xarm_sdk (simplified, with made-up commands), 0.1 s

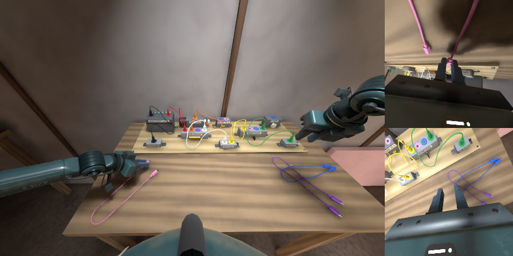R 436 -382 215, 42 -10 -90, -26 -97 -1, 26. L 467 211 34, 54 -44 -72, 63 78 -1, 13. Base. Head 0 38. Camera 116 0 507, 79 0 -62, 0 -100 0
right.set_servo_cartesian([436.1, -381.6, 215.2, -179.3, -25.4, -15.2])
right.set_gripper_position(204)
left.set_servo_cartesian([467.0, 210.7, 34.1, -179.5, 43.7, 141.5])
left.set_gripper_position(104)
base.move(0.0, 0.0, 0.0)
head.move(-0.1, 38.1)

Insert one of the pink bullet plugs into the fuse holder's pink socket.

right.set_servo_cartesian([436.2, -381.4, 215.2, -179.3, -25.4, -15.2])
left.set_servo_cartesian([470.1, 202.0, 64.6, -179.3, 39.8, 134.6])
left.set_gripper_position(3)
base.move(-0.1, 0.0, 0.0)
